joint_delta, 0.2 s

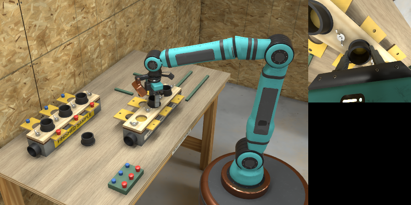R joints -15 -9 113 1 75 -34, 542 130 116, 0 1 -100, -75 67 1, 57. Base. Camera -120 1549 1157, 35 -75 -56, -91 -42 -1

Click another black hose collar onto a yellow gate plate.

R500502511500486500490 B500500500
